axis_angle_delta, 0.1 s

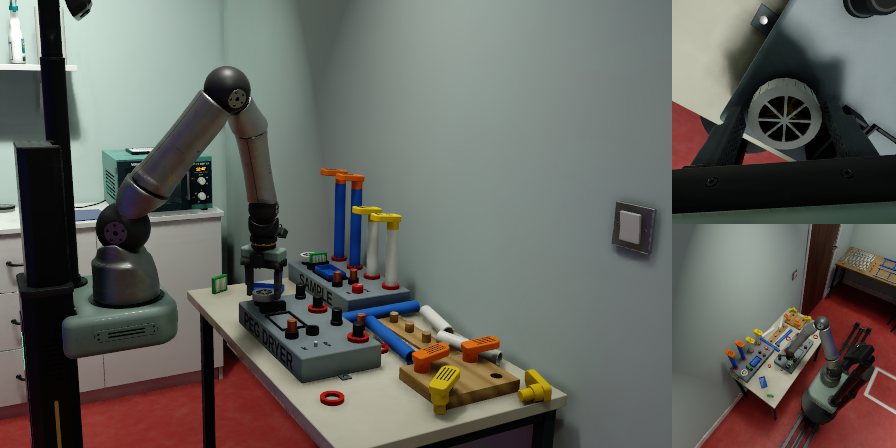R 395 57 90, -1 -1 -100, 63 -78 0, 69. Base. Camera -244 -1531 662, 46 86 -22, 88 -47 2

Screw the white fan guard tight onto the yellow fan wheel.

position: 0.0 0.0 0.0; rotation: 0.98 -0.19 0.00 0.5; gripper: 5.4
